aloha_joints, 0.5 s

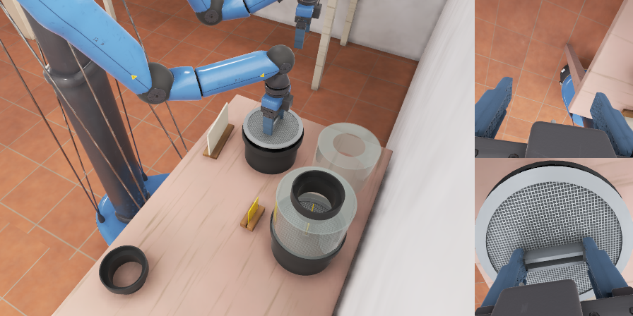R joints -36 23 73 0 -96 46, 479 79 949, 0 0 -100, -17 -99 0, 67. L joints 27 17 98 0 -115 -27, 478 418 1038, 0 0 -100, 0 -100 0, 94. Torso joints 831. Base. Camera 634 -689 1728, -21 60 -77, 94 33 0
[0.470, 0.300, 1.712, 0.000, -2.011, -0.470, 1.00, -0.636, 0.401, 1.276, 0.003, -1.673, 0.806, 0.71, 0.831, 0.000, 0.000, 0.000]

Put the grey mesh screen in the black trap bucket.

[0.469, 0.299, 1.715, 0.000, -2.012, -0.469, 1.00, -0.608, 0.382, 1.286, 0.073, -1.635, 0.783, 0.57, 0.831, 0.000, 0.000, 0.000]
